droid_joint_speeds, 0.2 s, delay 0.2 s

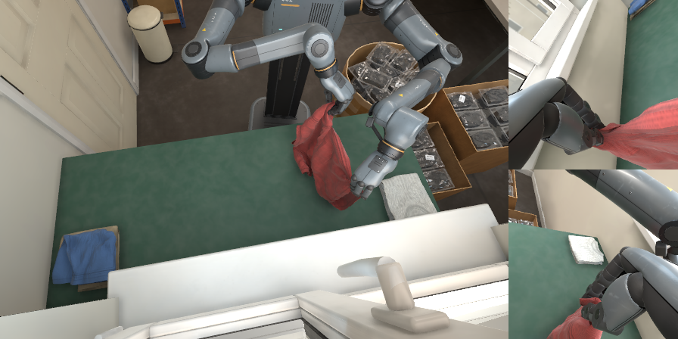R joints 69 38 -56 128 61 -77 39, 429 111 283, 3 0 -100, 51 86 1, 0, tips 16 32 122, 23 46 123, 6 47 124, -13 48 121. L joints 53 59 -43 100 62 -56 5, 693 179 248, 25 7 -97, -74 66 -15, 0, tips 15 -38 124, 24 -51 125, 6 -47 125, -13 -48 121. Torso joints 645. Base. Camera 952 -111 974, -38 -2 -93, -8 100 1

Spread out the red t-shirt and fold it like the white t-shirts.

[0.02, 0.18, 0.24, 0.08, 0.22, -0.04, -0.16, 1.00, 0.000, 0.000, 0.000, 0.000, 0.000, 0.000, 0.000, 0.000, 0.000, 0.000, 0.000, 0.000, 0.15, -0.10, -0.02, 0.02, -0.18, -0.10, 0.19, 1.00, 0.000, 0.000, 0.000, 0.000, 0.000, 0.000, 0.000, 0.000, 0.000, 0.000, 0.000, 0.000, 0.000, 0.000, 0.000, 0.00]
